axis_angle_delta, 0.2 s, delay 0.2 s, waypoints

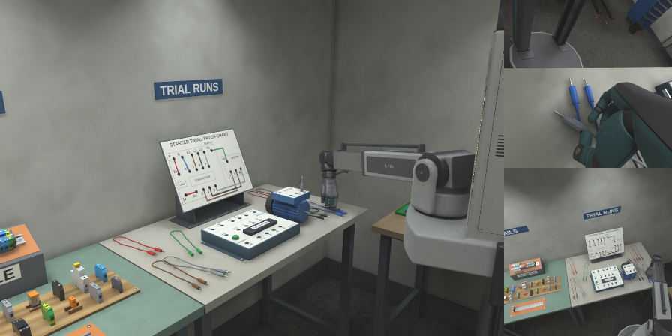R 487 -413 13, 7 -18 -98, -36 91 -19, 1, tips 18 33 104, 18 63 105, 7 36 87, -9 32 79, -18 32 70. Base. Camera 86 1305 667, 41 -88 -26, -91 -42 -1

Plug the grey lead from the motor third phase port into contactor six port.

position: 0.3 -0.1 -1.2; rotation: -0.19 -0.56 -0.81 0.7; gripper: 0.2; thumb: 0.0 0.0 0.0; index: 0.0 0.0 0.0; middle: 0.0 0.0 0.0; ring: 0.0 0.0 -0.1; little: 0.0 0.0 0.1
base: 0.0 0.0 0.0
